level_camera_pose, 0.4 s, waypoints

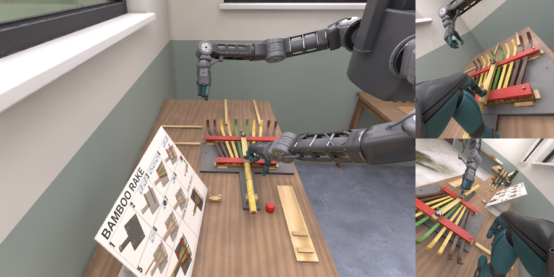R -6 469 1091, 0 100 0, -4 0 -100, 25, tips 16 19 106, 16 75 108, 6 43 74, -10 40 66. L 188 597 756, -9 98 19, 46 21 -86, 53, tips 15 0 124, 15 -94 125, 7 -44 74, -10 -40 66. Base. Camera 650, 0 54 84, 100 0 0
R499617523500600500496500400025t500500500i500500500m500500500r500500500 L547649439491598519546521414053t500500500i500500500m500500500r500500500 B500500500

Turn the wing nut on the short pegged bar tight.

R499617523500600500496500400024t500501500 L541649440490598519545522413053m500500499r500500499
